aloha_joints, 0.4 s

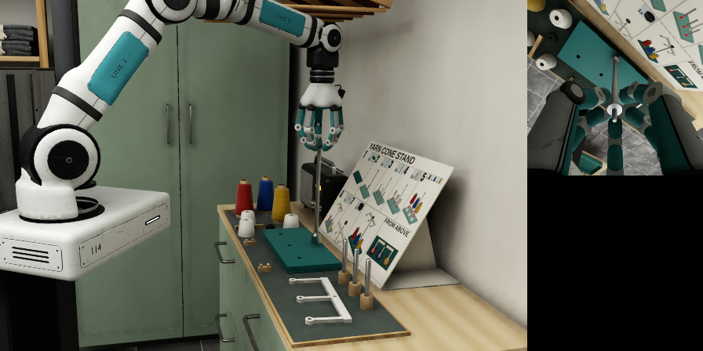R joints -54 30 74 0 76 125, 423 496 283, 0 0 -100, 32 -95 0, 27, tips 0 -22 147, 21 -7 146, 12 17 146, -13 18 146, -21 -7 146. Torso joints 661. Base. Camera 691 -740 463, -31 93 -20, 95 32 1
[-0.937, 0.522, 1.290, 0.004, 1.328, 2.184, 0.17, 0.000, -0.022, 0.147, 0.021, -0.007, 0.146, 0.012, 0.017, 0.146, -0.013, 0.018, 0.146, -0.021, -0.007, 0.146, 0.661, 0.000, 0.000, 0.000]

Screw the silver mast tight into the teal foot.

[-0.937, 0.525, 1.285, 0.000, 1.333, 1.327, 0.17, 0.000, -0.022, 0.147, 0.021, -0.007, 0.147, 0.012, 0.018, 0.146, -0.013, 0.018, 0.146, -0.020, -0.007, 0.147, 0.661, 0.000, 0.000, 0.000]
